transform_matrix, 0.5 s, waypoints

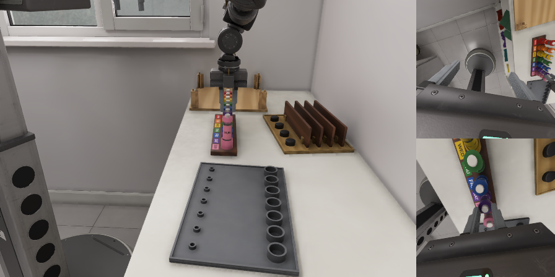R 366 -466 136, 0 0 -100, 47 -88 0, 26. L 457 10 418, 0 0 -100, 0 -100 0, 110. Camera -478 -911 473, 77 47 -42, 52 -85 0
right matrix: 0.884 0.467 0.000 0.366 0.467 -0.884 -0.002 -0.466 -0.001 0.002 -1.000 0.136; gripper: 0.026
left matrix: 1.000 0.000 0.000 0.457 0.000 -1.000 0.000 0.010 0.000 0.000 -1.000 0.418; gripper: 0.110

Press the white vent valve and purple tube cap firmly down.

right matrix: 0.884 0.467 -0.002 0.366 0.467 -0.884 -0.001 -0.466 -0.002 0.000 -1.000 0.136; gripper: 0.017
